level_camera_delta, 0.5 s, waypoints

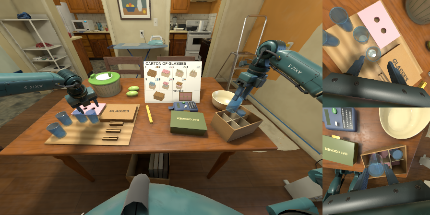R 382 299 435, -9 100 -1, 94 8 34, 43. L -391 377 448, -19 93 30, 74 -7 67, 66. Base. Head -9 40. Camera 1267, 0 64 77, 100 0 0

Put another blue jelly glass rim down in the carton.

R519511506500499490491 L487505506499499509500 B500500500
